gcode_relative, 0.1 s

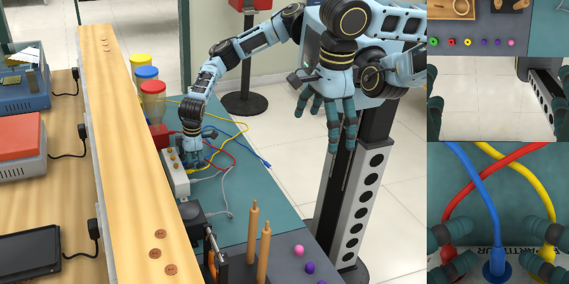R 500 -80 823, 6 1 -100, -1 100 1, 39, tips 19 -28 112, 19 28 112, -19 27 111, -19 -27 111. L 360 416 1256, 0 0 -100, 0 -100 0, 112, tips 19 66 131, 19 -66 131, -19 -66 131, -19 66 131. Base. Camera 780 987 1690, -26 -78 -57, -95 32 1

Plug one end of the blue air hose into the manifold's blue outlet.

T1 G91 G1 X-9.9 Y0.4 Z12.2 A-0.1 B0.2 C3.2 S38.2
T1 M100 (ring) 0.0 1.2 -0.3
